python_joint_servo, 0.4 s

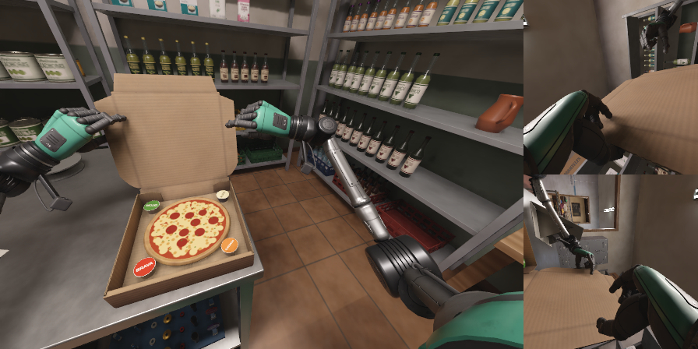R joints 48 32 -9 93 112 -61 -98, 614 -134 1078, 71 61 -35, -33 73 60, 30, tips 15 16 124, 15 78 125, 7 43 74, -10 40 66, -22 39 59. L joints 54 19 -4 69 122 -60 -122, 703 160 1073, 81 -59 -9, 33 57 -75, 29, tips 15 -16 124, 15 -78 125, 6 -44 74, -10 -41 66, -21 -39 60. Torso joints 193. Base. Head -20 25. Camera 171 -32 1256, 76 -31 -58, -34 -94 6
right.servo_j([0.846, 0.556, -0.155, 1.627, 1.951, -1.061, -1.710])
right.gripper.move(0.030)
right.move_thumb(0.015, 0.016, 0.124)
right.move_index(0.015, 0.078, 0.125)
right.move_middle(0.007, 0.043, 0.074)
right.move_ring(-0.010, 0.040, 0.066)
right.move_little(-0.022, 0.039, 0.059)
left.servo_j([0.944, 0.334, -0.071, 1.205, 2.122, -1.039, -2.129])
left.gripper.move(0.029)
left.move_thumb(0.015, -0.016, 0.124)
left.move_index(0.015, -0.078, 0.125)
left.move_middle(0.006, -0.044, 0.074)
left.move_ring(-0.010, -0.041, 0.066)
left.move_little(-0.021, -0.039, 0.060)
torso.move(0.193)
base.move(0.000, 0.000, 0.000)
head.move(-0.350, 0.439)

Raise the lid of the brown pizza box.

right.servo_j([1.115, 0.398, -0.113, 1.055, 2.056, -1.287, -2.086])
right.move_middle(0.006, 0.043, 0.073)
left.servo_j([0.940, 0.335, -0.071, 1.213, 2.121, -1.035, -2.125])
left.move_thumb(0.015, -0.016, 0.125)
left.move_index(0.015, -0.077, 0.126)
left.move_middle(0.007, -0.044, 0.073)
